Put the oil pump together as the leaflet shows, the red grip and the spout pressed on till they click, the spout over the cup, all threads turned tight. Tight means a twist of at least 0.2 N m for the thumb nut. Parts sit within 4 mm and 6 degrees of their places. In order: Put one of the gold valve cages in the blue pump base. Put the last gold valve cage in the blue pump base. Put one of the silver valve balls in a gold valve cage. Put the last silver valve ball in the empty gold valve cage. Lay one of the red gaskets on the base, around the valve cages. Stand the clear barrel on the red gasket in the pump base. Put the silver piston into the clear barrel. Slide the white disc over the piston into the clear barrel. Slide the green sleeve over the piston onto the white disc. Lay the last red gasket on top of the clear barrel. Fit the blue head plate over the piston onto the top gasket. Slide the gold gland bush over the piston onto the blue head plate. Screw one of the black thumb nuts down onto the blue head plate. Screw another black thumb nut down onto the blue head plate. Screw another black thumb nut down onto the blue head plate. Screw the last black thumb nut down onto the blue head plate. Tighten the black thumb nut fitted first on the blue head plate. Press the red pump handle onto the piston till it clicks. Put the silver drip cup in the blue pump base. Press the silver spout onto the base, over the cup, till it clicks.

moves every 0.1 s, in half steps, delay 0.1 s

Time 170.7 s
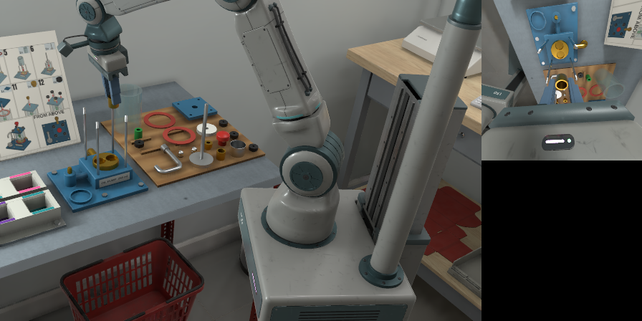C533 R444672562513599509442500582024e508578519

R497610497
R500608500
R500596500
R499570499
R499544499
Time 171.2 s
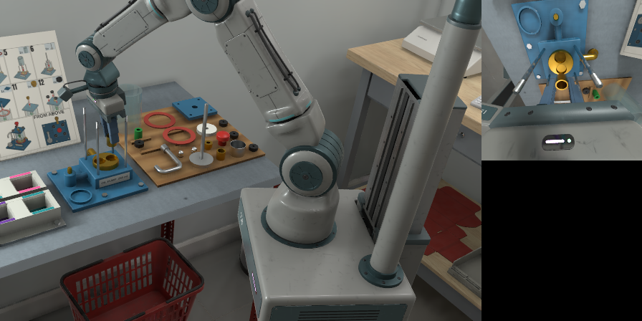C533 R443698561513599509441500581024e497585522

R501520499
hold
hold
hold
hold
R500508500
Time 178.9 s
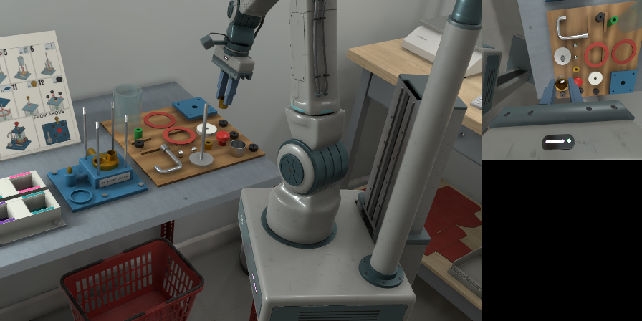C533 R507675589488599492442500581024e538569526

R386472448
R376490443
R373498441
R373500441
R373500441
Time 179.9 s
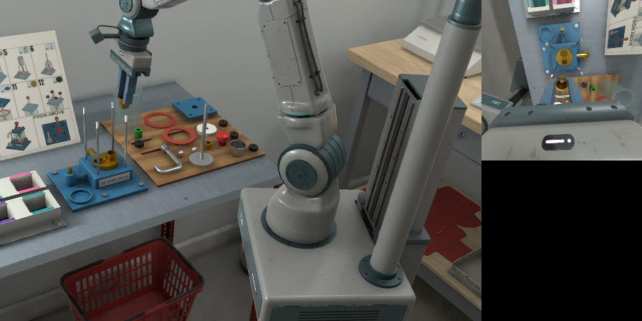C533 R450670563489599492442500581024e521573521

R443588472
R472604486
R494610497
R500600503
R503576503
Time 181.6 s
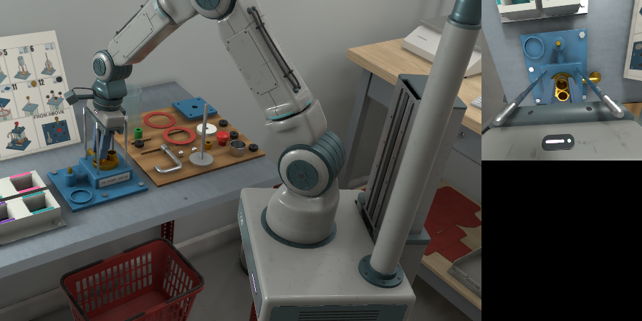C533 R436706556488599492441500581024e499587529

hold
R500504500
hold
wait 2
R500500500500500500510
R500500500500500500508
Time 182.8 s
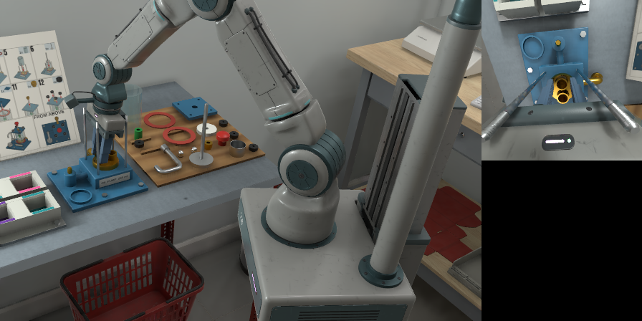C533 R436707556488599492441500581032e498588530

R500416500
R500398500
R500388500
R507394504
R517406511501500499500
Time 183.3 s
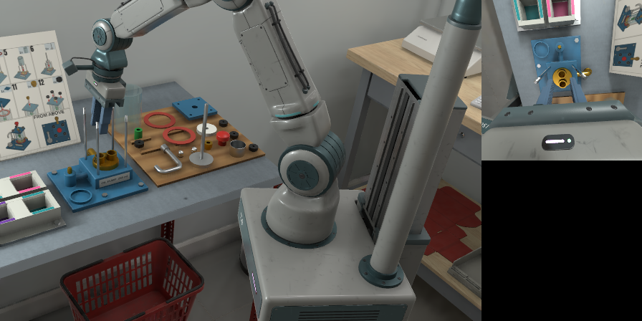C533 R436684556488599492442499581032e507580525

R543434531501502496500
R574466553504506493500
R603492572506508491500
R614506581506508491500
R617514581504508490494
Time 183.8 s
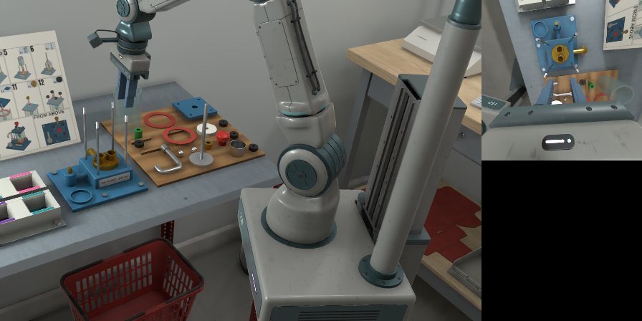C533 R453673568492600496445499583032e518574523

R614522578506508489500
R606536572506506491500
R591560561504506493500e493508524
R568582547503504494500
R543594531
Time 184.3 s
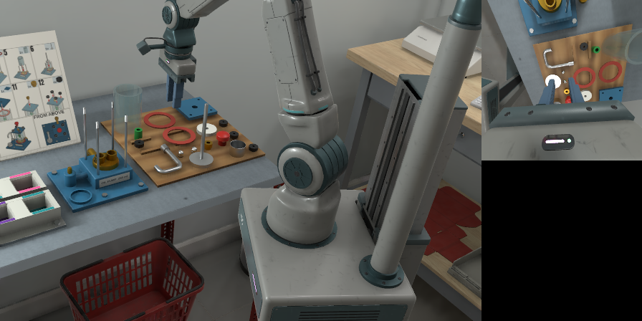C533 R479683586499600499450500587026e523573527

R524584518
R513560510
R504532504
R503514500
hold
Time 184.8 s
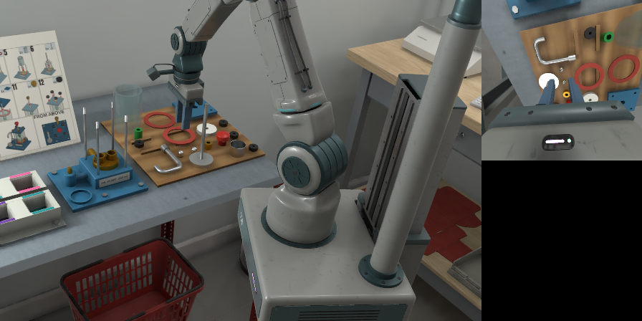C533 R484698589500600500450500587026e517578535

hold
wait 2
R500510500500502500500
R500524500500506500500
R500542500500508500500
R500554500500510500500
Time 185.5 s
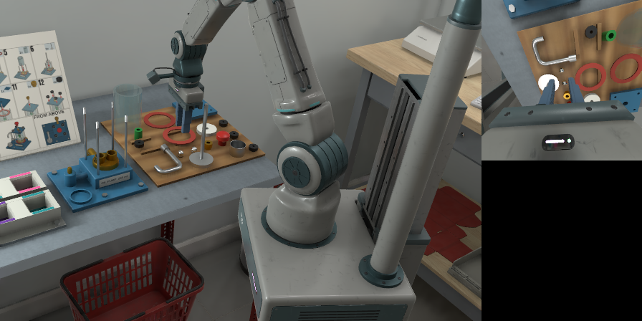C533 R484701589500600500451500587026e516579536

R503560500500510500500
R503560500500510500500
R501556499500508500500
R500550500
R500536500
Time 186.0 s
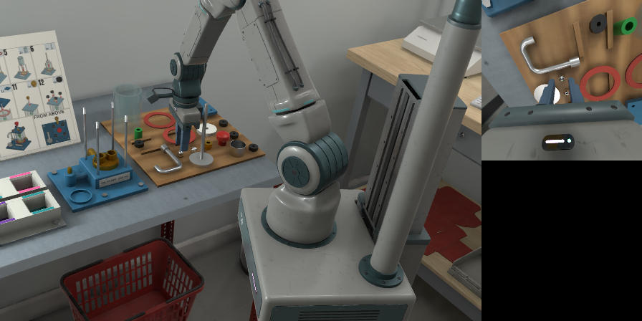C533 R484716589500600500459500591026e510585543

R500522500
R500510500
hold
hold
R500500500500502500487
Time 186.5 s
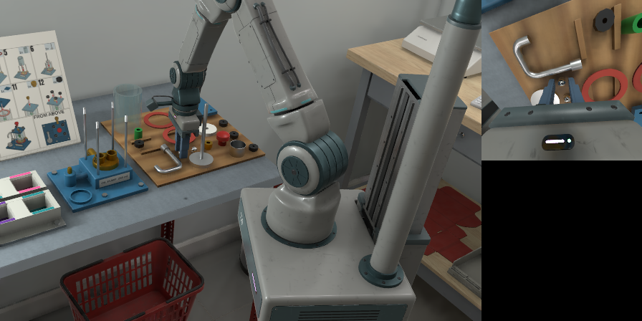C533 R484720589500600500459500591026e508588546

hold
hold
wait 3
R500484500
R499464499
R494436494501498499500
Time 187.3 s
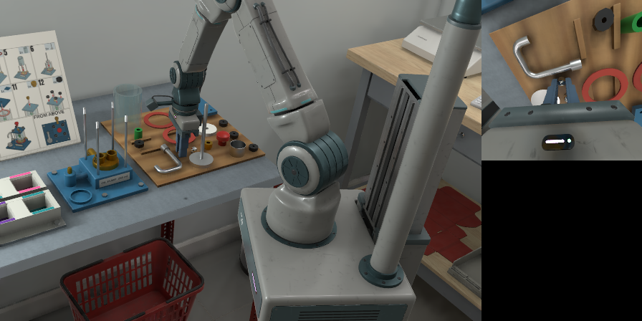C533 R484720589500600500460500592015e508588545

R484416487501496499500
R460408472501494496500
R437412455503492494500
R420420444504488493500
R413426440504486493500
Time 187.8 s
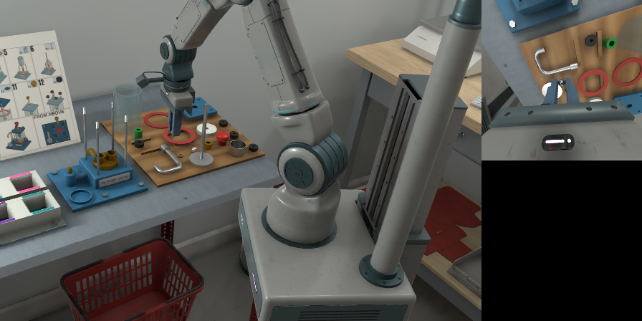C533 R477700584503600501456500590015e512579532

R413428440503486491500
R412430439504488490500
R414436442506488491500
R417448444504488493500
R432480453503490494500
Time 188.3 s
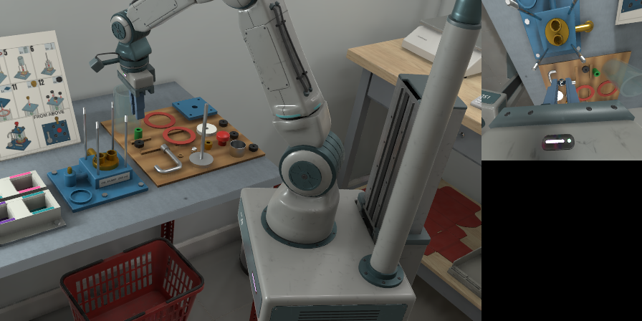C533 R455682569509599506446500584015e509577520

R446518464501492496500
R467562479
R484592490501498499500
R496604496
R499594499
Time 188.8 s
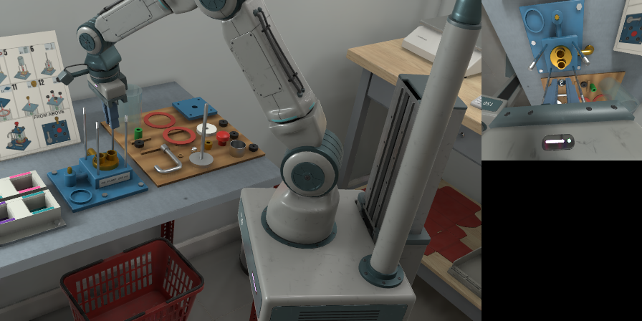C533 R443689561513599509442500581015e500583519

R500568500
R501544501
R501520499
hold
hold
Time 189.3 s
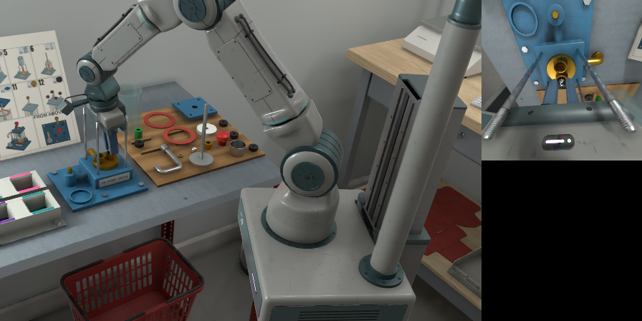C533 R443705561513599509441500581015e492589521

hold
hold
R500500500500500500508
hold
hold
hold
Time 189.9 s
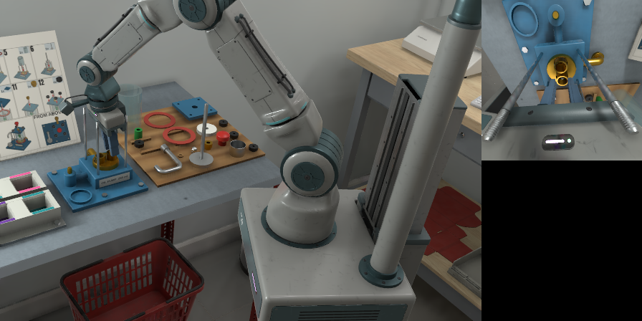C533 R443705561513599509441500581023e493589521

R500490500e503496491
R500474500
R500448500
R500420500
R501400501
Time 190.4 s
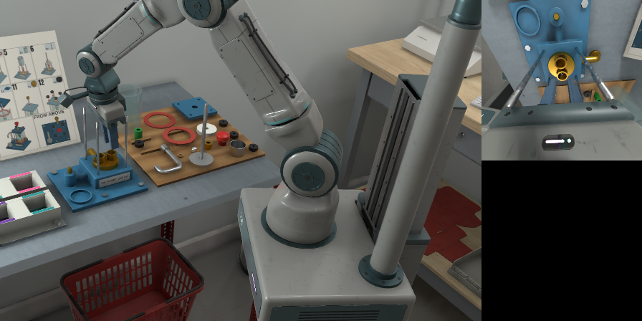C533 R443698561512599509441500581023e495587519

R500390500
R504398504499496501500
R513416510499492501500
R533450524497480503500
R553488538494466506500
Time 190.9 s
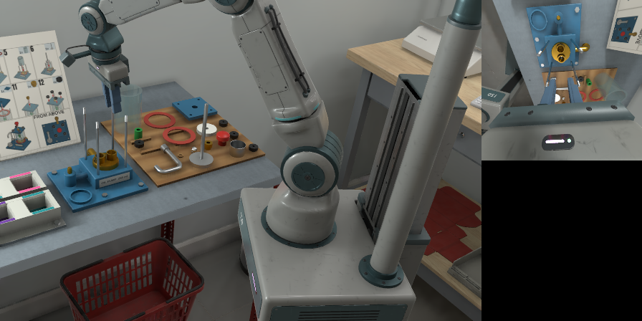C533 R445674562511599509438500579023e506579517

R568520550492454509504
R577538556489450509500
R580546556489450509500
R578550554487448507500
R580550556487448507500
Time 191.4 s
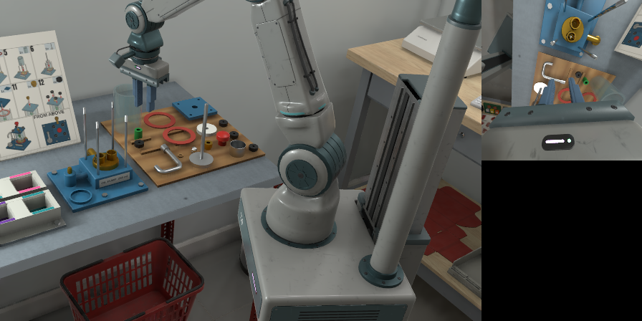C533 R463681575502600503413500549027e517574523

R580550556487448504500
R581548554487448504500
R583548553487448502500
R577552550487452502500
R567554546489462500500
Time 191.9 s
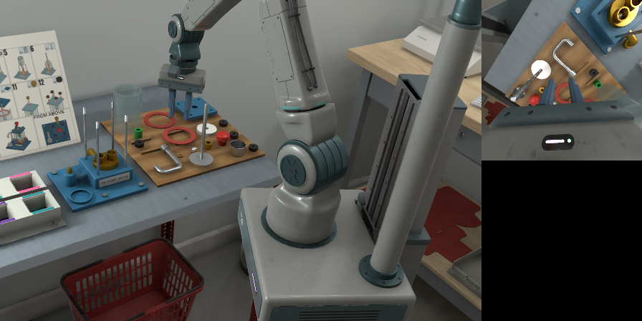C533 R481692587499600492401500510027e522577537

R551550533493474499500
R533538521497486500500
R516524510500494500500
hold
hold
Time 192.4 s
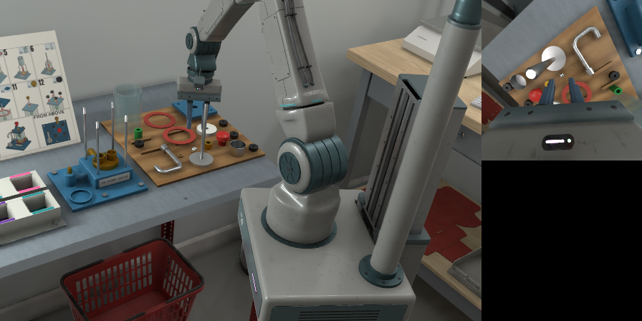C533 R493703595502599486401500490027e523582548

hold
hold
hold
R500514503500500500497
R500530503497500500500
R500548506
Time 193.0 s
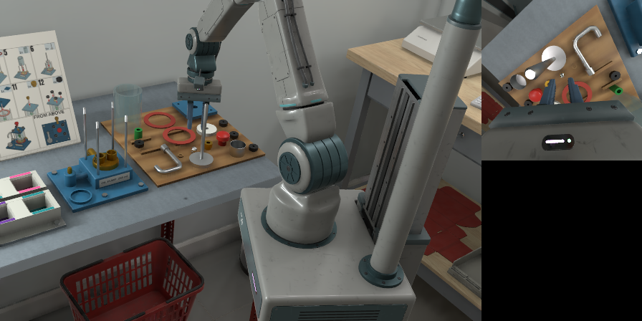C533 R493703595502599486401500490024e523583549

R499558507496500499500e491534544
R500562506496500499500e493536547
R500558506e498534542
R500542503e500524531
R499526499e504514521
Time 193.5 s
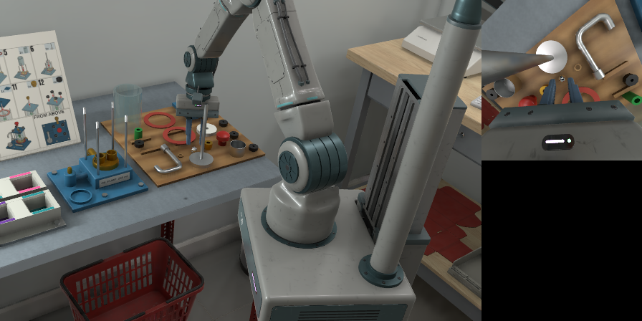C533 R493717596503598483401501490024e520591559

R500510500e504506510
R500504500
hold
R500500500500500500489
R500500500
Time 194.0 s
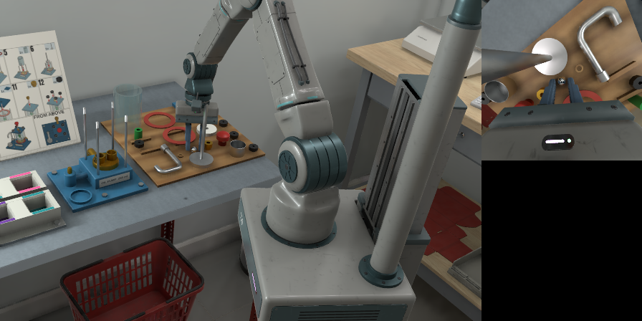C533 R492721596502599483401501490024e521593562

hold
hold
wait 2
R500482500
R500462500
R497428497
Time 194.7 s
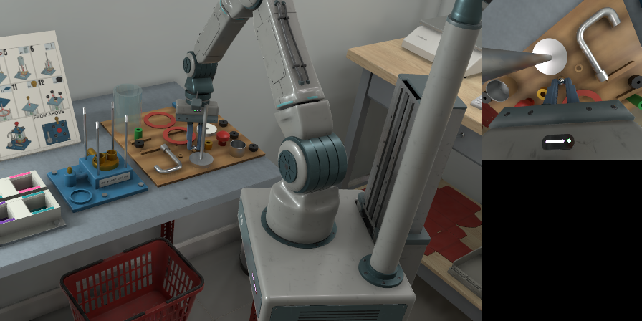C533 R492719596502599483401501490015e521592561

R491404492500504500500
R469396478501516501500
R446406461501530501500
R424426446503540500500
R416440440501546499500
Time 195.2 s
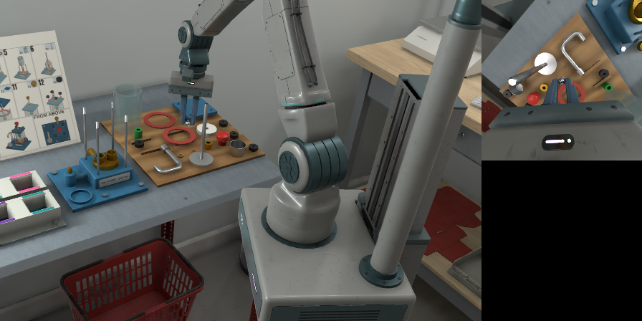C533 R485696591499599484400500504015e525581549

R414448436501548499500
R414450439503548500500
R413450437503548500500
R413450437501548499500
R413450437501548499500
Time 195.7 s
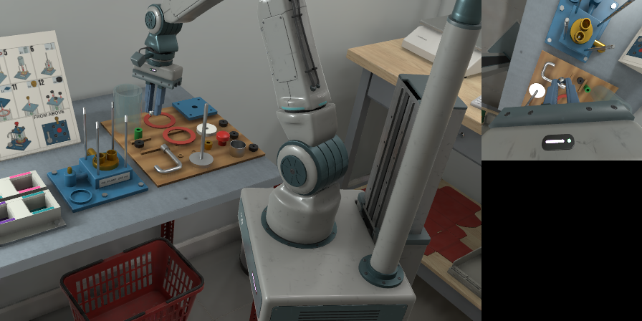C533 R463683575494599488410500544015e521576534

R412452439503548497500
R414458439503548497500
R420472442501546499500
R439510454501536499500
R456550468501526499500
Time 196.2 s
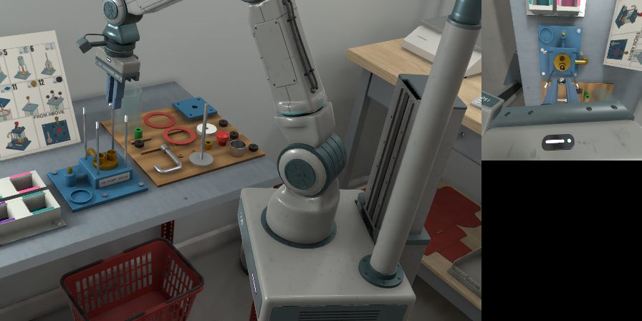C533 R442674560493600494434500576015e515575525

R474588483500514500500
R487606493
R500610500
R501598501500500500500
R501574499
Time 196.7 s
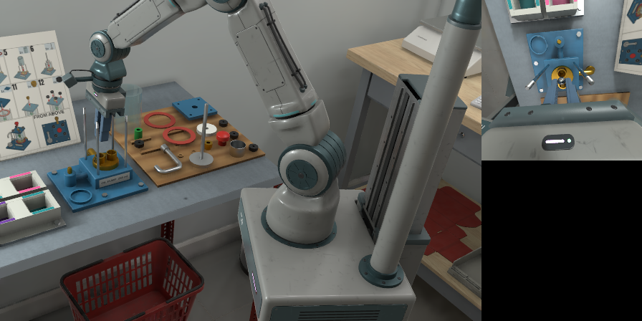C533 R438697557493600494441500581015e504582527

R500546497
R500520500
R501506501
hold
hold
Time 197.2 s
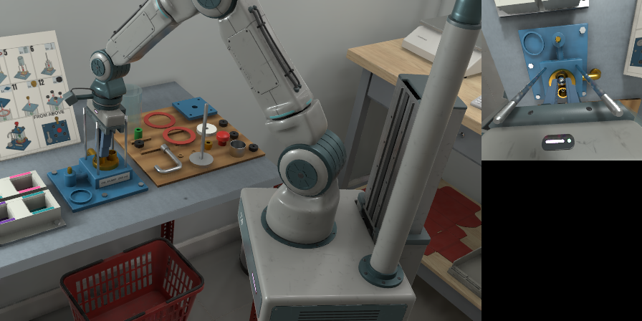C533 R438705557493600494441500581015e499587530

hold
R500500500500500500508
hold
hold
hold
R500490500
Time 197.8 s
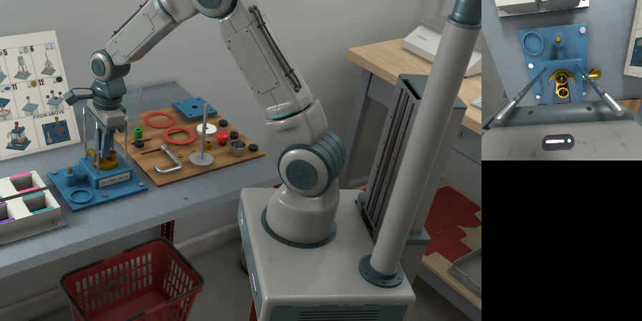C533 R438705557493600495441500581023e499586530

R500474500
R500448500
R500420500
R500398500
R500388500
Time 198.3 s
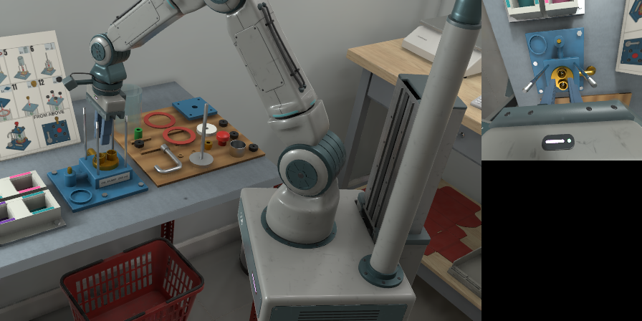C533 R438693557492600495441500581023e504583528

R507396507500502500500
R517414522501506499500
R537444548501512499500
R557476576501518496500
R576502597503522494540
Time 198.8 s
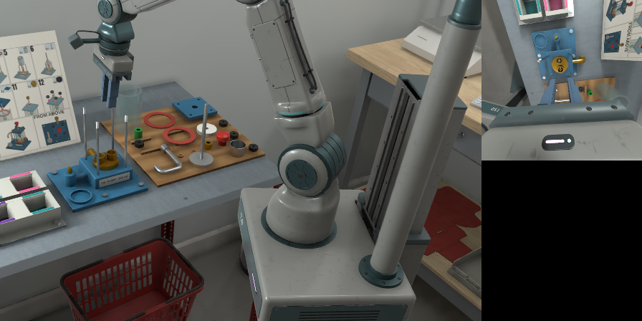C533 R442672563493600496446499584023e514576524

R582514605503524494540
R583518604503524494540
R582520602503524494540
R582524602503524494500
R580528604503524494500
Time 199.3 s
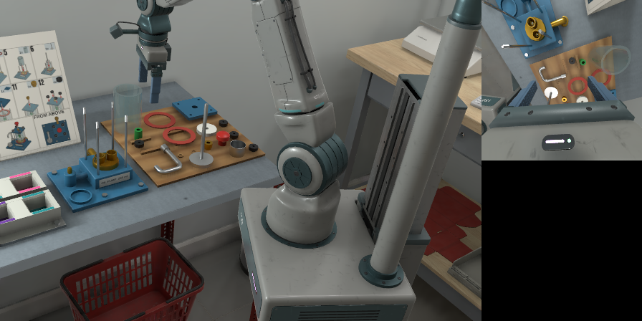C533 R463676589497600499464500593103e518576531

R573542594501522496500
R562564577501518496500
R544588555500512497500
R527604535501506499500
R516608521e465544544
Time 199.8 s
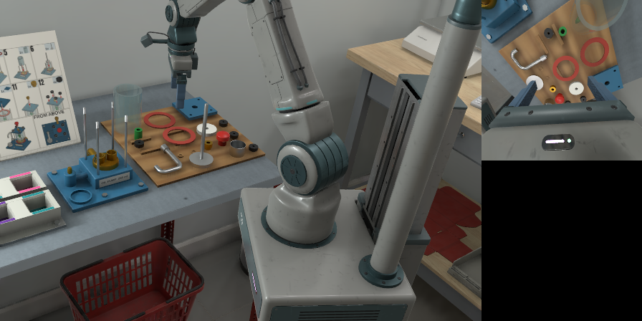C533 R478688607500600500479500598103e516582543

R510604513
R507584510
R507560507
R504532504
hold
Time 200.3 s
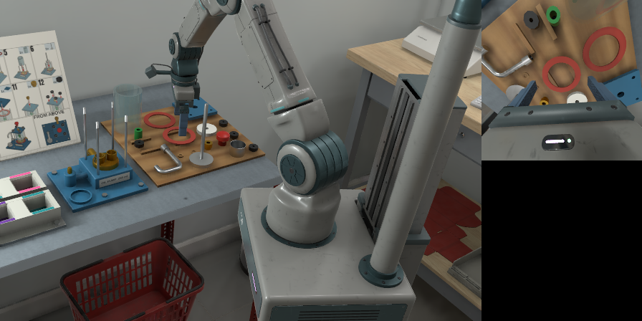C533 R481712611500600500479500598103e509592553

hold
hold
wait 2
R499510499
R499520499
R499530499499500499500
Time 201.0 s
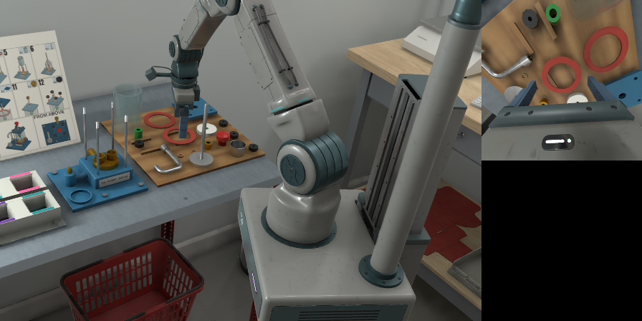C533 R481713611500600500479500598103e509593554

R500532500
R500526500
R500518500
R501508499
hold
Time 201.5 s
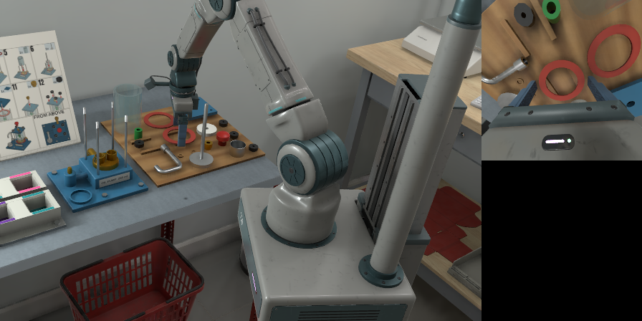C533 R481720611501600500479500598103e507597557

R500500500
R500500500500500500485
hold
hold
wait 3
R500484500
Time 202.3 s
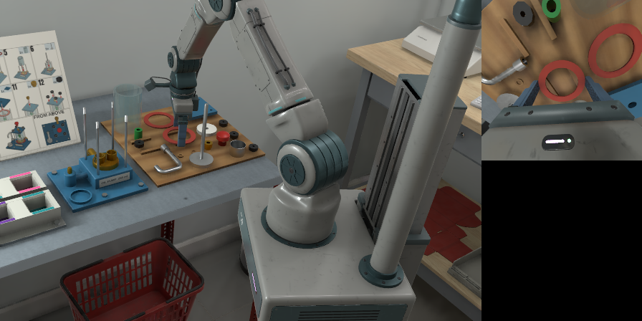C533 R481720611501600500479500598092e507597557

R500462500
R500426500
R500398500
R494376492500498500500
R484374479500496500500
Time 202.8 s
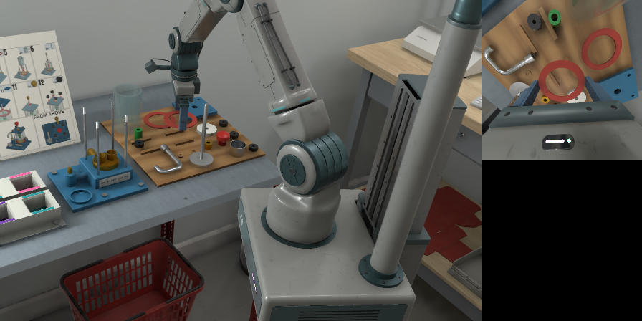C533 R481704611501600500479500598092e510591552

R466388455500490500500
R450410434500484500500
R434436413500480500500
R425450405500478500500
R422458402499478499500
